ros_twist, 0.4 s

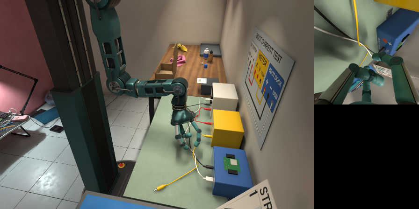R 425 -104 64, 41 -59 -69, 39 -57 72, 37, tips 0 30 106, 22 13 152, -22 13 152. Base. Camera 447 -690 629, -22 81 -54, 97 25 -2

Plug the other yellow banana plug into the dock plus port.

twist: {linear: {x: -0.050, y: -0.117, z: -0.004}, angular: {x: 0.00, y: -0.01, z: -1.15}}
gripper: {position: 0.037}
thumb: {thumb_x: 0.000, thumb_y: 0.000, thumb_z: 0.000}
index: {index_x: 0.000, index_y: 0.000, index_z: 0.000}
middle: {middle_x: 0.000, middle_y: 0.000, middle_z: 0.000}
cmd_vel: {linear: {x: 0.000, y: 0.000}, angular: {z: 0.000}}
